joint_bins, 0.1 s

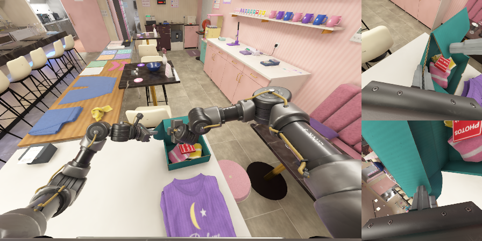R joints 87 9 -108 105 -39 -52 64, 576 58 247, 68 40 -62, -66 -3 -75, 0. L joints 31 27 -20 107 -71 -36 66, 580 150 214, 54 -54 -64, -71 -71 0, 2. Torso joints 839. Base. Head 0 45. Camera 132 0 757, 71 0 -71, 0 -100 0

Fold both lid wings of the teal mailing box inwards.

132 129 134 129 116 141 137 0 128 128 128 128 128 128 128 0 128 128 128 128 128 128
